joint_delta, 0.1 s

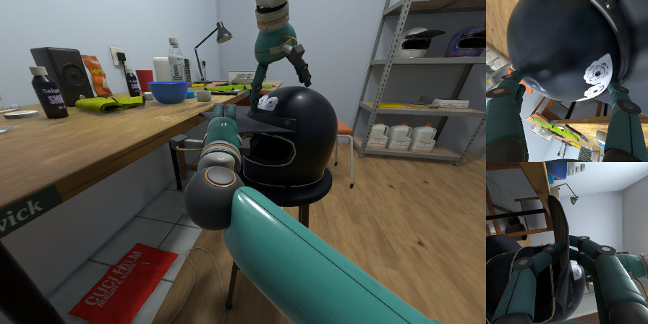R joints 40 1 -31 99 93 48 -100, 586 -30 11, 98 -11 16, -16 -4 99, 0, tips 0 -11 144, 12 5 145, -12 4 145. L joints 147 15 -123 60 -60 37 172, 658 -170 57, 43 -30 -85, -15 91 -39, 126, tips 0 74 146, 12 -74 147, -12 -74 147. Torso joints 305. Camera 176 -12 107, 89 -12 -44, -13 -99 0

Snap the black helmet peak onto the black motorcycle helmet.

R500500500498499501501500t500528484i500478488m500475485 L496501504497505509492500t500506498i500500500m500500500
